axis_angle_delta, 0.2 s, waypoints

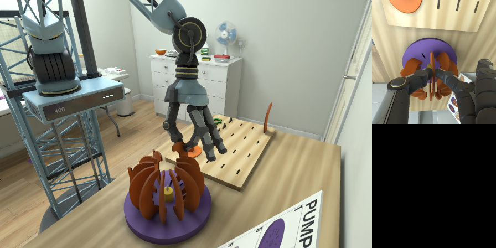R 686 85 158, 12 -22 -97, 98 18 8, 0, tips 0 -13 175, 30 103 174, 0 9 178, -30 98 175. Camera 1031 -283 475, -60 66 -46, 74 67 -1

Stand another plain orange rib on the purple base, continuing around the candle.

position: 0.0 -0.3 -0.8; rotation: -0.32 0.32 -0.89 1.1; thumb: 0.0 1.5 -0.7; index: 0.0 0.5 -0.4; middle: 0.0 -2.2 -1.1; ring: 0.0 0.0 0.0
